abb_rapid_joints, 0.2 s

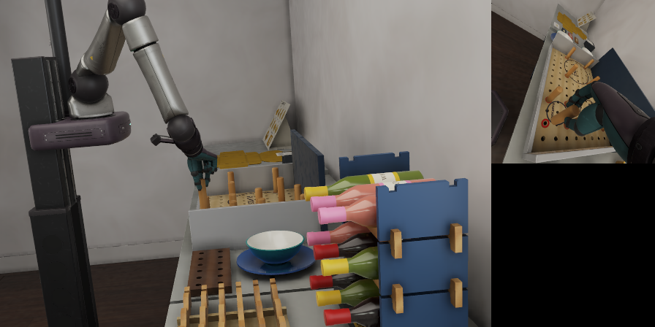R joints 50 56 15 112 -134 -39 27, 387 -89 195, 3 9 -99, 34 94 10, 17, tips 15 29 124, 25 61 126, 6 62 125, -10 43 56, -22 42 51. Torso joints 872. Base. Camera 497 -1664 556, 2 98 -19, 100 -4 -8
MoveAbsJ [50.3,56.1,15.4,111.8,-134.0,-39.1,27.3], vmax, fine, tool0;
g_MoveTo 17.4;
Set_thumb [15.1,28.7,124.2];
Set_index [24.6,60.7,125.7];
Set_middle [6.1,61.5,125.0];
Set_ring [-9.9,43.4,55.6];
Set_little [-21.9,41.8,51.2];
Set_torso [872.2];
Set_base [0.0,0.0,0.0];

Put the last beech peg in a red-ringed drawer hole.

MoveAbsJ [50.6,64.7,16.4,108.5,-133.5,-34.4,23.2], vmax, fine, tool0;
g_MoveTo 2.7;
Set_thumb [17.7,43.4,120.2];
Set_index [22.6,50.5,122.7];
Set_middle [6.1,56.5,123.0];
Set_ring [-10.0,43.7,55.4];
Set_little [-21.1,41.0,51.4];
Set_base [0.0,0.1,0.0];
